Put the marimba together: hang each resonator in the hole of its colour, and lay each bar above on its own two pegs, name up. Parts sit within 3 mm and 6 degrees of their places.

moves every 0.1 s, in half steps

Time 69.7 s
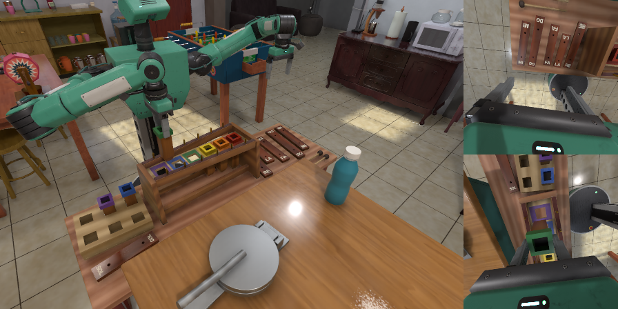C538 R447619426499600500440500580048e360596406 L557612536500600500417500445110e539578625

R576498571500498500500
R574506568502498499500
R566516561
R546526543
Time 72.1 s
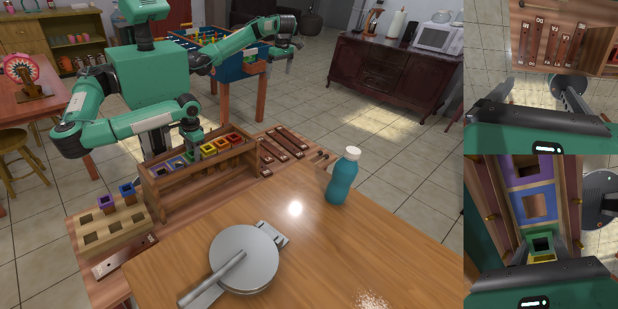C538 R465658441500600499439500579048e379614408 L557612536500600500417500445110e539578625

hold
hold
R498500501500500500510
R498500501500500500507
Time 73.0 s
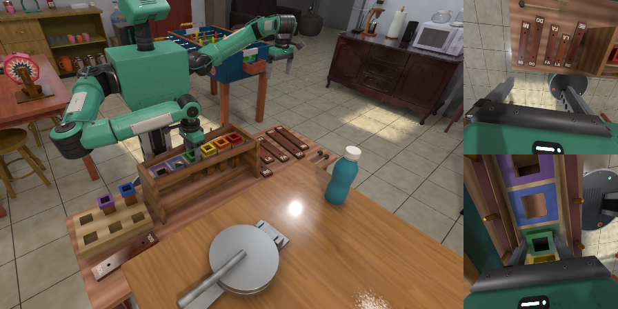C538 R465659441500600499439500579055e379615408 L557612536500600500417500445110e539578625

R496482500
R492466498
R484444493
R469430486500502500500
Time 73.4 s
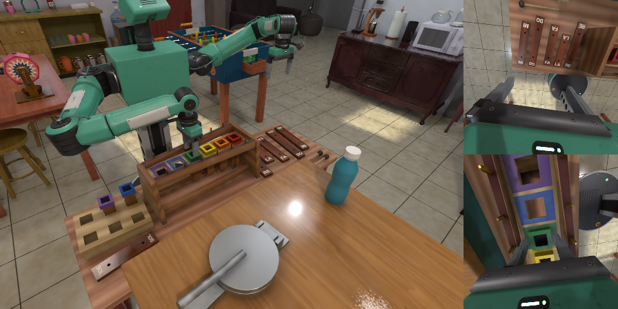C538 R464652441500600499439500579055e378611407 L557612536500600500417500445110e539578625

R447434476
R429452465500502500508
R416472459500504500500
R409488455500504500500
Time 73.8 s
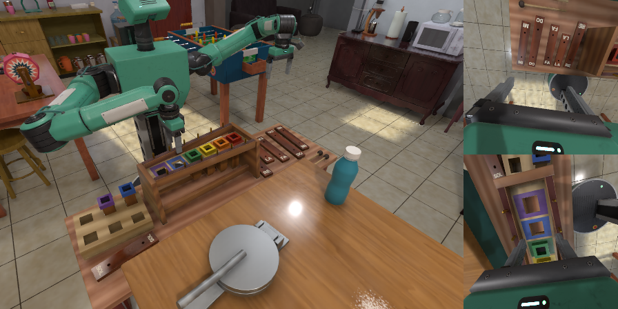C538 R447641432500600499441501581063e364607405 L557612536500600500417500445110e539578625

R407496455500504500500
R407498455500504500500
R407500455500504500500
R408504456501504502500
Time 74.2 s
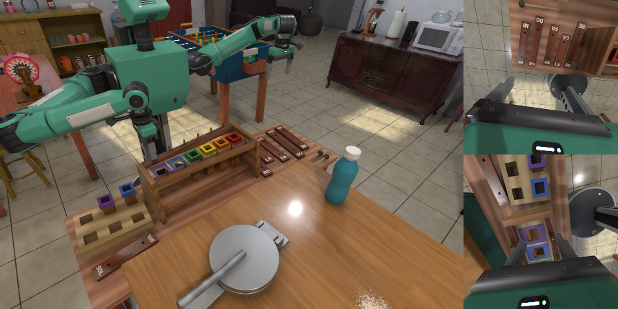C538 R428641423500600499443501582063e342609406 L557612536500600500417500445110e539578625

R408516456501504502500
R413530458
R423550464500502500500
R436566470500504500500
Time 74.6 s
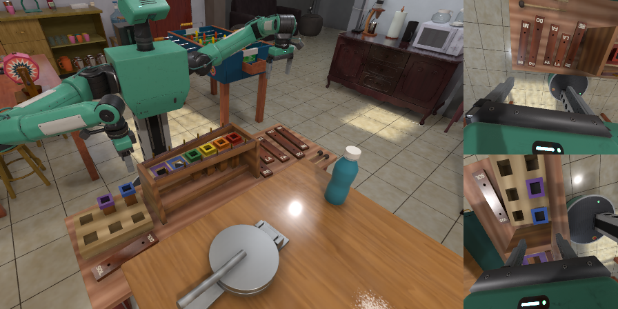C538 R410650414500600500445500584063e321613411 L556612536500600500417500445110e539578625

R455578478
R472582488
R485568495
R494546497
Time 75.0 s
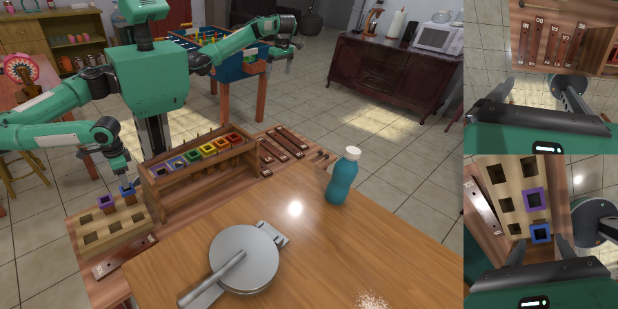C538 R405665411500600500446500584063e313619415 L556612536500600500417500445110e539578625

R498526501
R498512501
hold
hold
hold
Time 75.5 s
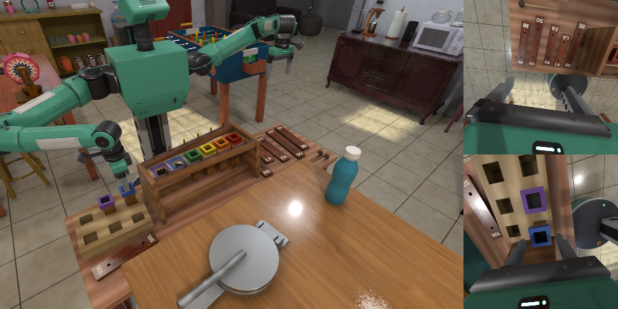C538 R405668411500600500446500584063e312620415 L556612536500600500417500445110e539578625

R499506503
R501520502
R501530502
R500536500
